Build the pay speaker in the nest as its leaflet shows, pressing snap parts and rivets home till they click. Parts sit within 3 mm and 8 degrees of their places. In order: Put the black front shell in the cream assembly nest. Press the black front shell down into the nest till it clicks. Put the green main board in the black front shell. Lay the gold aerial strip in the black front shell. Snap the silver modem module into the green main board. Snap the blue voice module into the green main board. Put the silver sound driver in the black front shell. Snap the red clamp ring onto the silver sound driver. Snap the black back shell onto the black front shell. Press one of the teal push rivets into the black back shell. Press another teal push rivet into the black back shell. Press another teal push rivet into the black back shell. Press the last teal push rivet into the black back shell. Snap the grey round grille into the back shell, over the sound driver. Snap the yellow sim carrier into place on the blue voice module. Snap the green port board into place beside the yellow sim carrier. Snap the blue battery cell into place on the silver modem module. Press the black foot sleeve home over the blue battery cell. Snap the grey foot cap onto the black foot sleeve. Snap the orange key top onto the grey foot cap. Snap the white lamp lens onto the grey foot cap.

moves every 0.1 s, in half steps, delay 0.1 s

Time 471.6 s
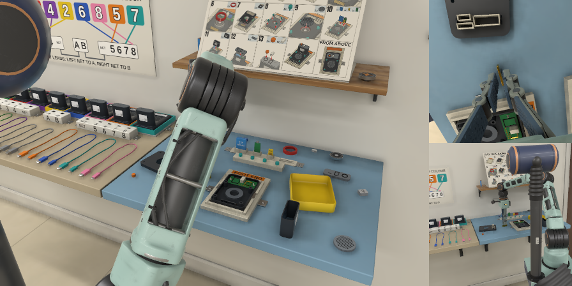C529 R493637464500600501544499590012e498549377

R502512501
R500510500
hold
hold
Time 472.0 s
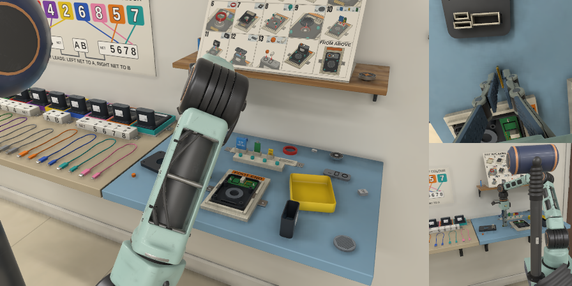C529 R493639464500600501544499590012e499549378

hold
R500500500500500500488
hold
hold
hold
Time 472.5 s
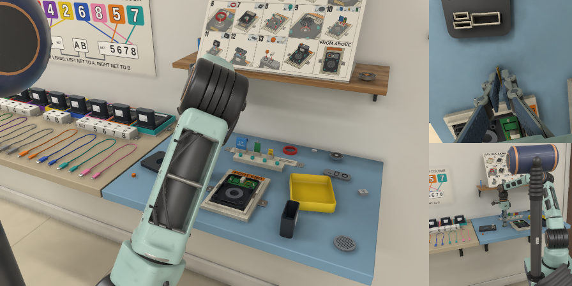C529 R493639464500600501544499590004e499549378

hold
hold
R501490496
R503470491
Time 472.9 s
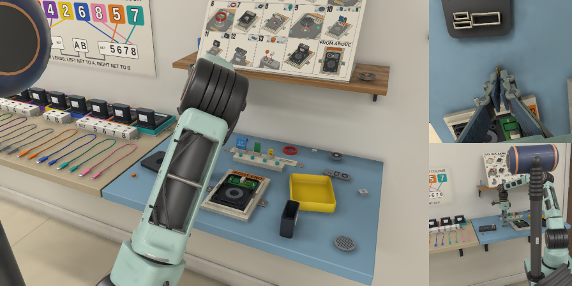C529 R493639464500600501544499590003e499549378

R511460472
R523464449
R534476423
R540488406
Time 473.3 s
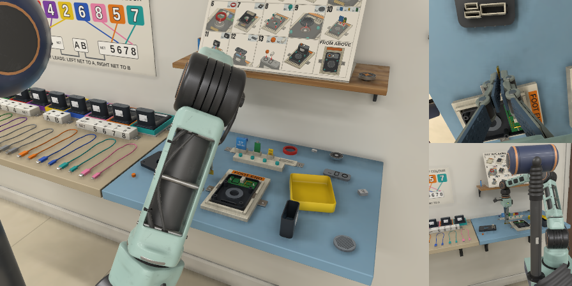C529 R496632458500600501544499590003e497545370

R542498400
R542504406
R535508421
R527510437
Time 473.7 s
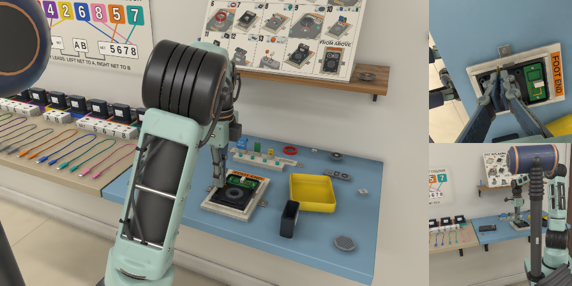C529 R504631437500600502543498590003e489536352

R516508459
hold
R501500498
hold
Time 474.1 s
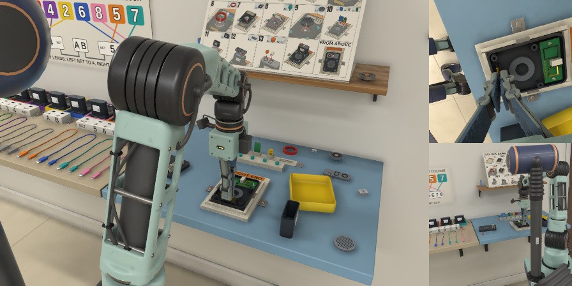C529 R508632427500600501543499590003e483534347

hold
R502502501
R502504501
R502506501
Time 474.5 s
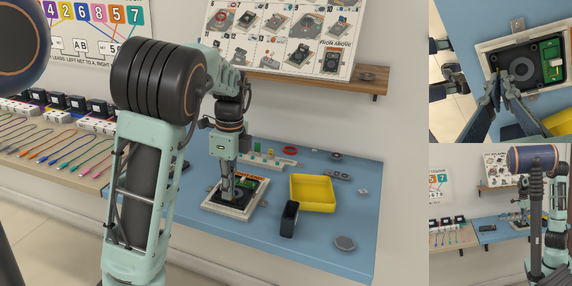C529 R508633428500600501543499590003e484534347

R500508500
R501510498
R501508498
R500508500
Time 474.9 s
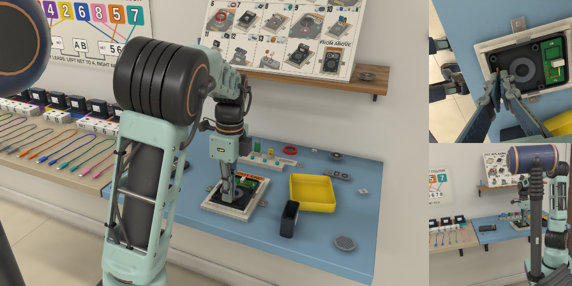C529 R508634427500600501543499590003e484534348

R500508500
R500508500
R500510500
R500500500
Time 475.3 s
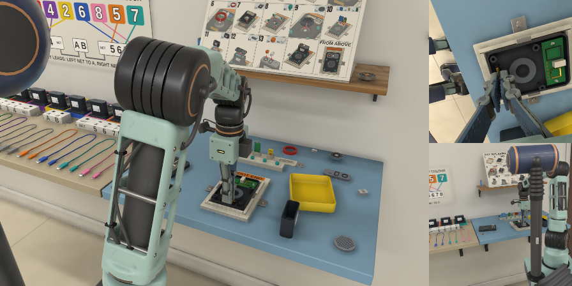C529 R508635427500600501543499590003e485534348

hold
hold
hold
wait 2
R500500500500500500510
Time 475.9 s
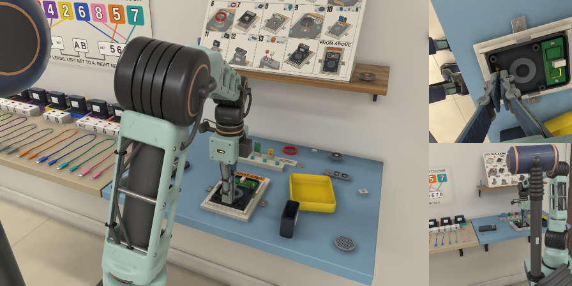C529 R508635427500600501543499590003e485534348

R500500500500500500503
hold
R500494500500502500500
R502478501
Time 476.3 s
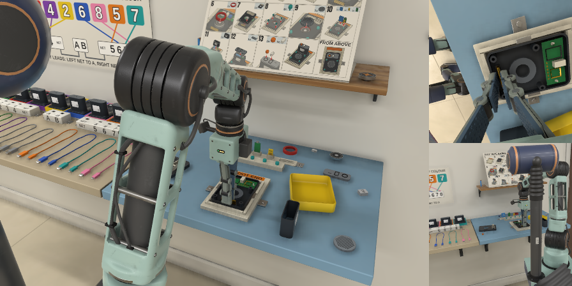C529 R508635427500600501543499590007e485534348

R518470502501508503500
R540474505503514505500
R566484509502520507500
R587490512504526508500
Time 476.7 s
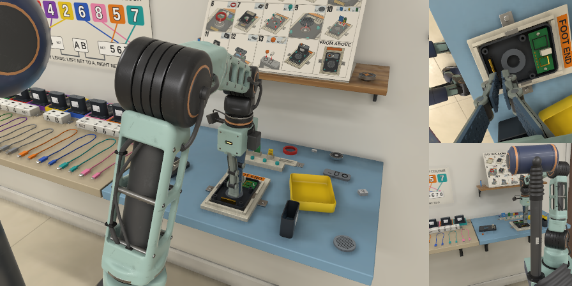C529 R515629428498600502550499586008e485534347

R601496513506532508500
R608498513508534509500
R609500513508532509500
R613502514508534507500
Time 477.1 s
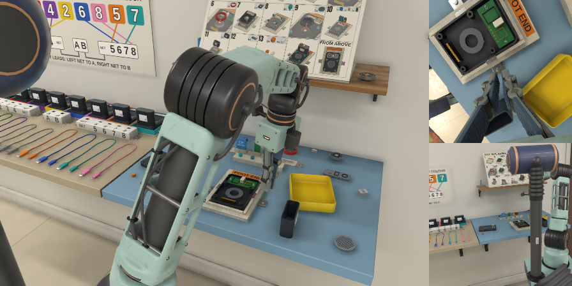C529 R537628431492599507569500572008e498539350

R613502514509534505500
R611500514509534505500
R611500514511534506500
R611502514511534504500
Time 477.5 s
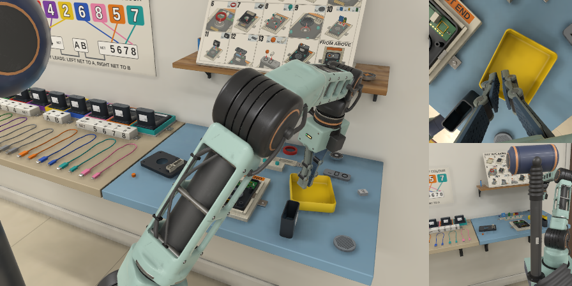C529 R562629433489598516585501552008e513547353

R611504514512534502500
R609506515510534501500
R601510513510532501500
R593514512510530501500
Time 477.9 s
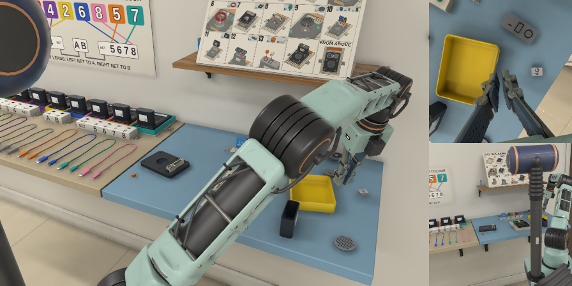C529 R586630436492596525596501528008e526558357

R577516511508524501500
R554518509506518500500
R532514506505512497500
hold
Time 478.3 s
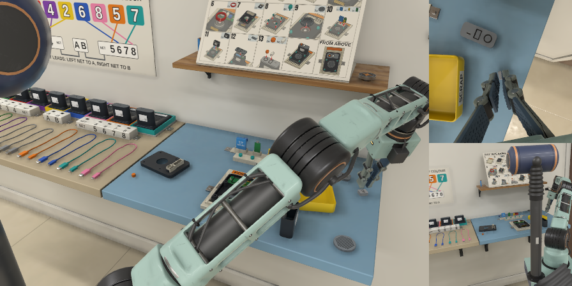C529 R601634438495595531599501512008e534568361

hold
hold
R500500500
R500500500500500500522
R499504502
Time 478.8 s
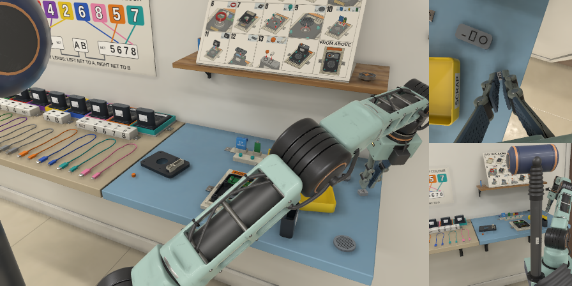C529 R601634438496595532599500511008e534568361

R497508503
R497510503
R499510504500502500500
R499514504
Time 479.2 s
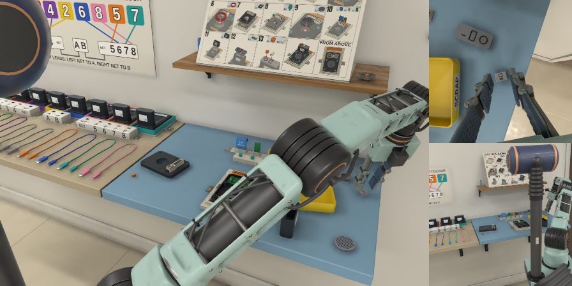C529 R601636438496595532599500511030e534568361

R498518506
R499514504
R501508503
hold
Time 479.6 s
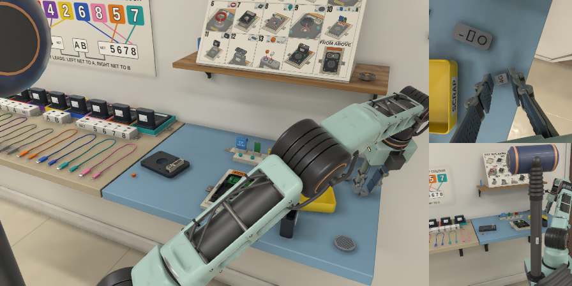C529 R601639439497595532599500510030e535569361

hold
hold
R500500500500500500478
hold
hold
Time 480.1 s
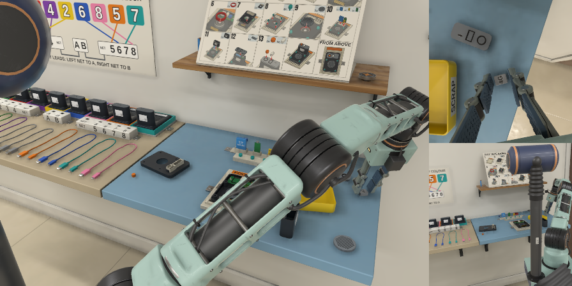C529 R601639439497595532599500510029e535569361

hold
hold
hold
R497494501500498500500
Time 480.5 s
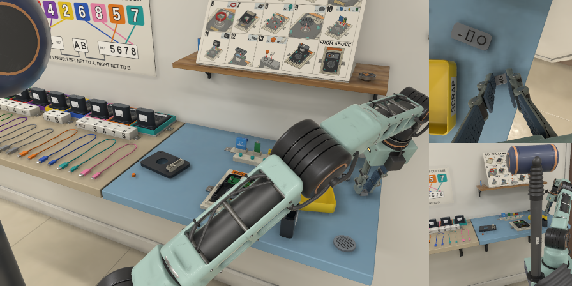C529 R601639439497595532599500510021e535569361

R494476500500494500500
R483456501500488500500
R458448501500478500500
R429454504500472500500
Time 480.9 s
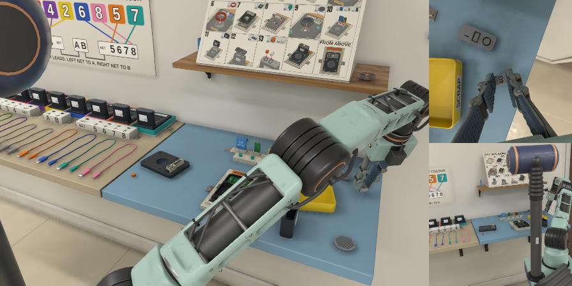C529 R599634439495595532599500515021e534568361

R404464504500468500500
R389478503499466502500e461448470
R383490503499464502500e461454470
R381496503499464502500
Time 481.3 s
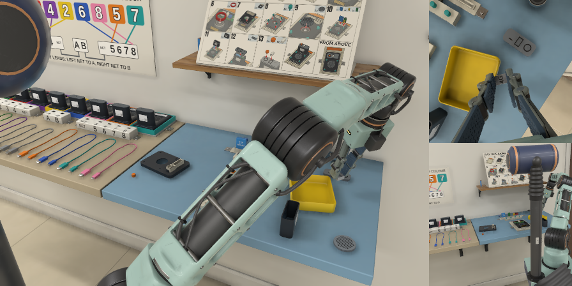C529 R580626440488595530593499537021e526557356

R380500505499464502500
R380500506499464502500
R382500505499464502500
R382500505499464502500
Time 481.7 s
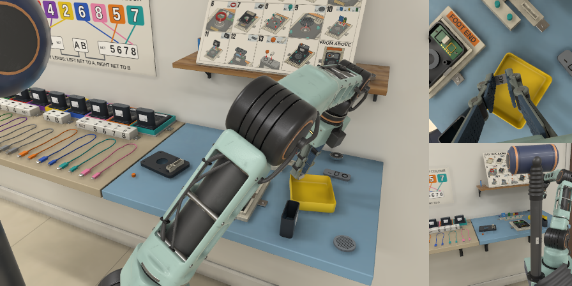C529 R553626442481595526579499561021e516548352

R382502507499464502500
R382506511497464501500
R394512520499466502500
R413518526500470500500
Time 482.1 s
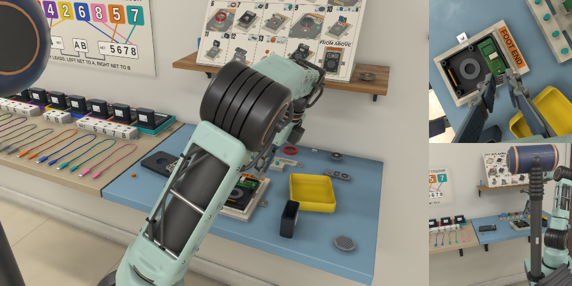C529 R528626444474595519560500580021e508544352

R449526532500478500500
R481528532499484502500
R497516520501492503500
R500504506502498501500
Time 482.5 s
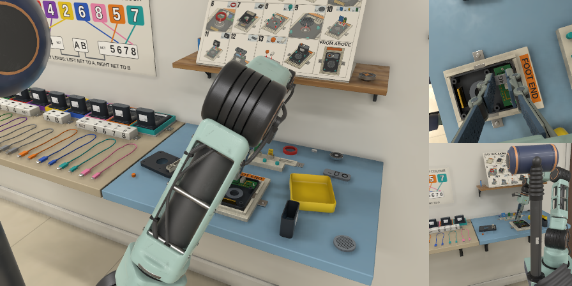C529 R515631450471595513544501590021e510546358

R500498500
hold
hold
R503502499
R503504499
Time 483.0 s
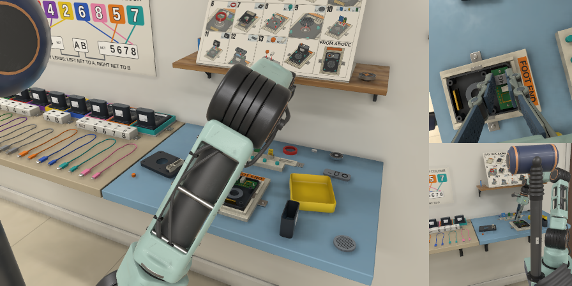C529 R515632451471595514544500590021e511547359

R503506499501502498500
R500506500
R500506500
R500508500
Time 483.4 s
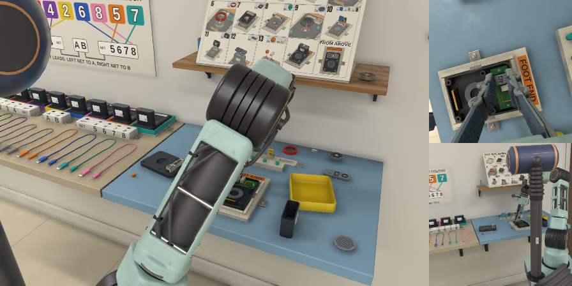C529 R516633451471595514544500590021e510547359

R500508500
R500510500
R500514500
R500518500
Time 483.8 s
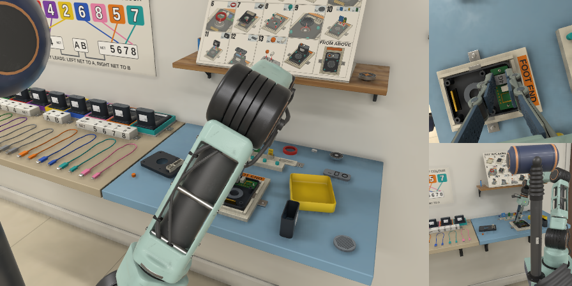C529 R516634451471595515544499590021e511547359

R500520500
R502522501
R502502501
hold
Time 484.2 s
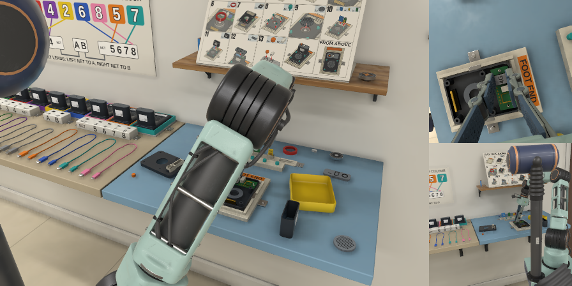C529 R516634451471595515544499590021e511547359

hold
hold
hold
hold
R500502500498500499510
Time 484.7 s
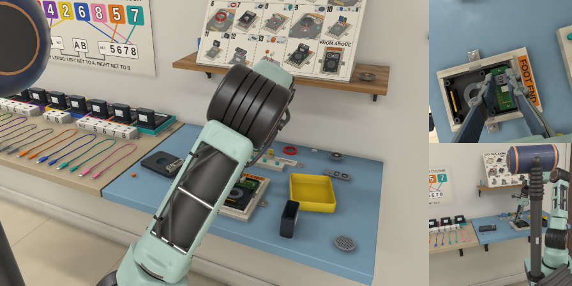C529 R516634451471595514544500590021e511547359

R500502500498500499505
hold
hold
hold
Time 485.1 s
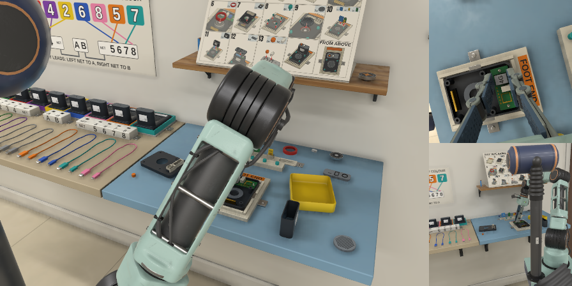C529 R516634451471595514544501590026e511547359

hold
R504490499502504501500
R510472495503514503500
R518456496503526505500
R528452503504536508500
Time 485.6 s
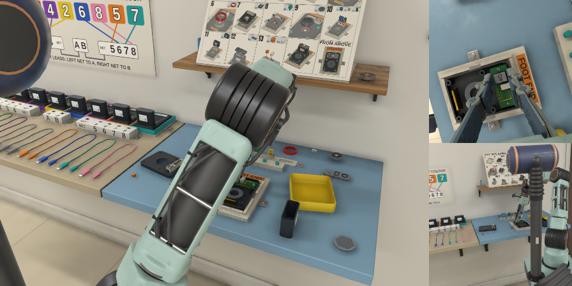C529 R517631450471594516549500587026e510546357

R529458527508546509500
R518470559509554511500
R508482585511560510500
R507492599514568509500
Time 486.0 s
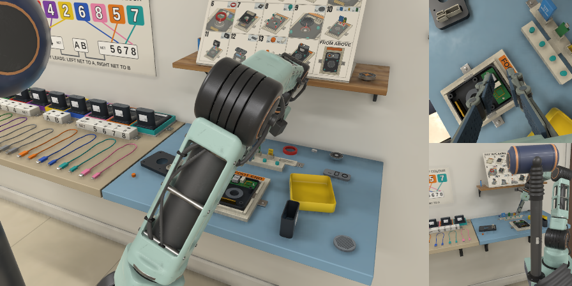C529 R522622456473591530575500566026e507544355

R504496602515570507500
R503500606515570505500
R504502609516572501500
R503506606518572497500
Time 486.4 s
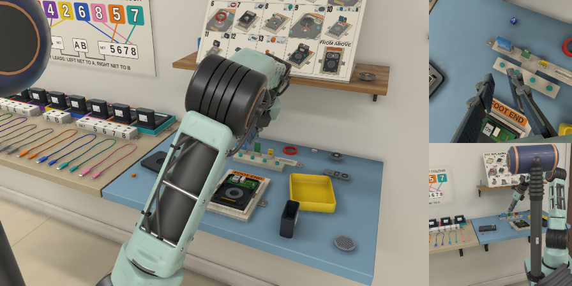C529 R523621479489586550598501520026e502544363

R501512604518570497500
R501520599518566496500
R501530587515560494500
R499540571513554492500
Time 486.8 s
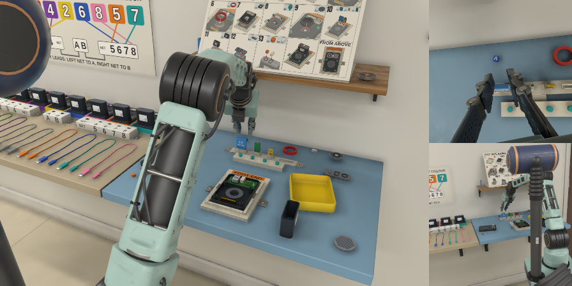C529 R524624501518580558595501469026e490546378

R502544558511548491500
R501544542509540492500
R500534525506528494500
R500518513504514495500
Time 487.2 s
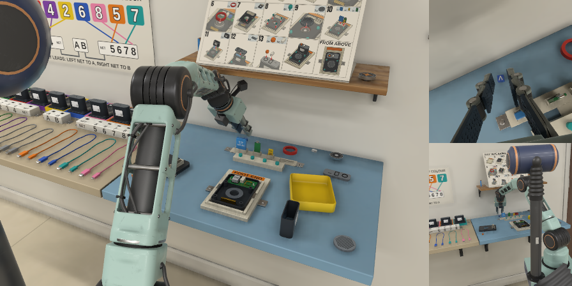C529 R524633514541574553578501438026e475555395

hold
R501500498
hold
R500504500498500499496
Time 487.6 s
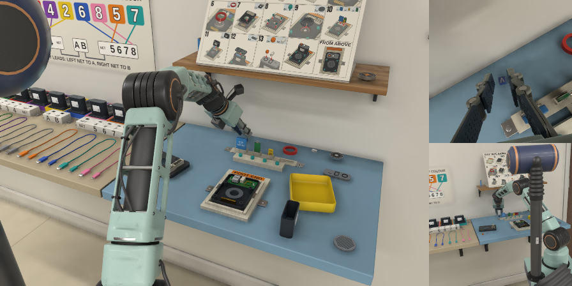C529 R524635516546572552574501433026e472558398

R503508503499502497500
R504512506
R506516508500502500500
R508516509
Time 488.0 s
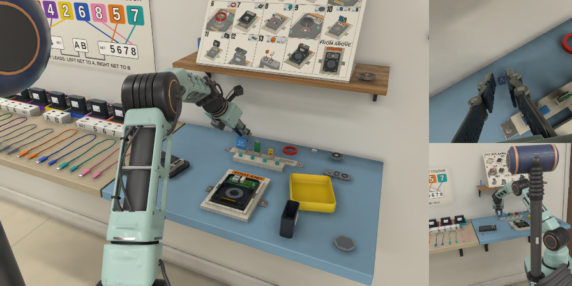C529 R524636517547572551574499433022e471559399

R506512506
R503506503
hold
hold
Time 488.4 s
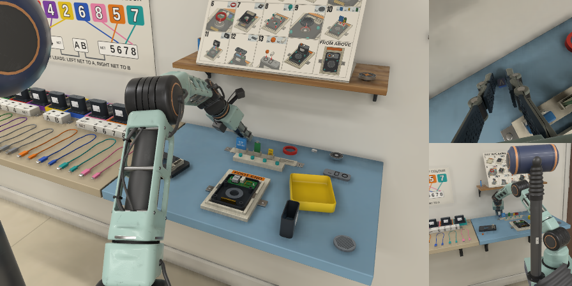C529 R526639518547572551573500432022e472561401

hold
R500500500500500500478
hold
hold
hold
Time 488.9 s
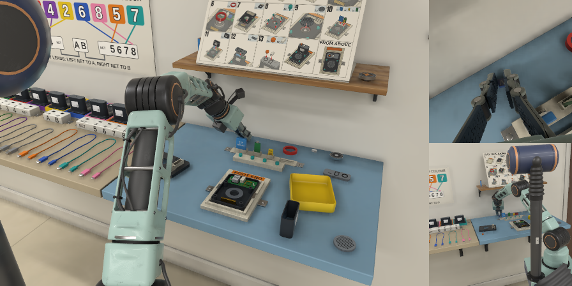C529 R526639518547572551573500432014e472561401

hold
hold
R497490495
R494474487
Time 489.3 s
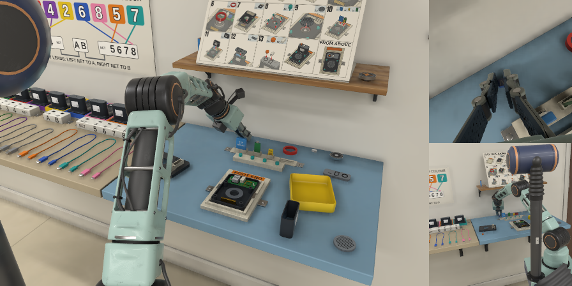C529 R526639518547572551573500432013e472561401

R489458475500502500500
R482448465500508500500
R477442454500518500500
R477444448498530499500
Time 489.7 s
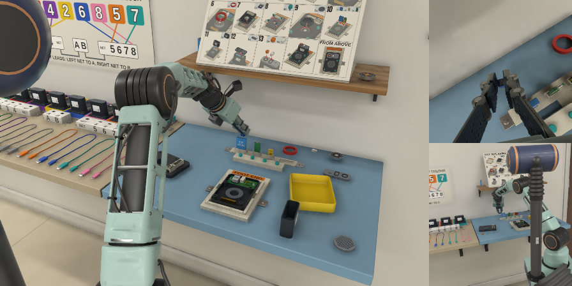C529 R523629512549572549571500429013e469555396

R483452436498540499500
R492462417498548499500
R497474400498554499500
R502486391498556499500
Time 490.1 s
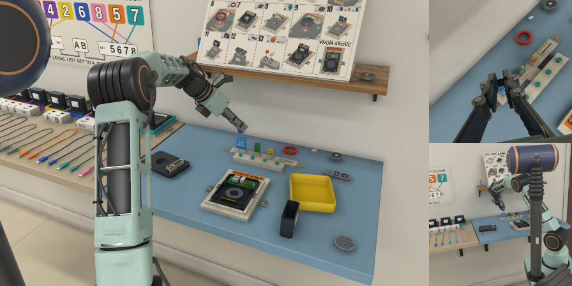C529 R520619496562572532546501411013e461550389

R505496390498558499500
R506500388497558501500
R506506392497556501500
R506516392497556501500
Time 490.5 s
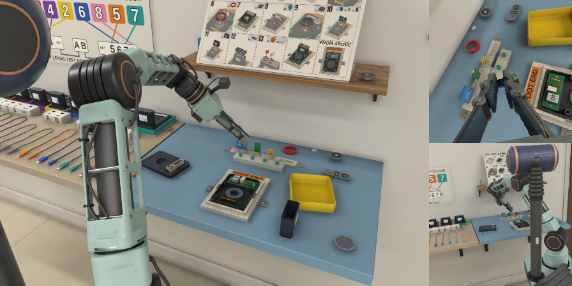C529 R520618472569572505506501400013e455547385

R505532403498554499500
R502544417498550499500
R502550437497542501500
R501550458497534501500
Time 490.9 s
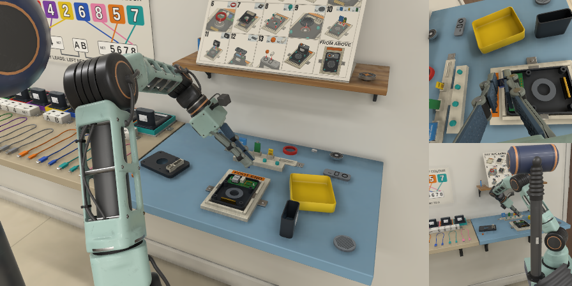C529 R521625452566572479469501405013e454548385

R501538477500524500500
R501518490
hold
hold
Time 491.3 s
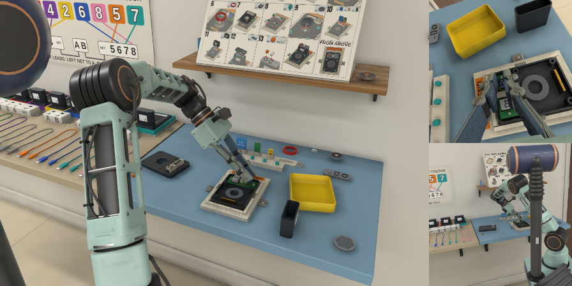C529 R522632448563572470456501410013e454551389

hold
R499502502
R499502502498500499500
R499504502
R500506500
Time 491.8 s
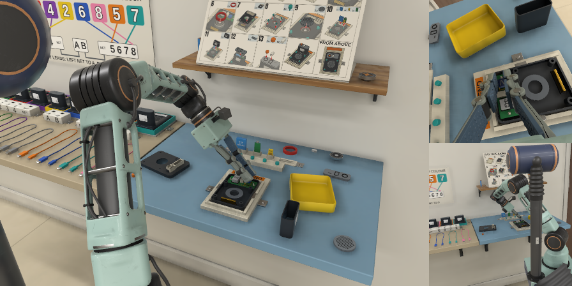C529 R522632448563572470456501410013e454551390

R500508500
R500508500
R500508500
R500508500
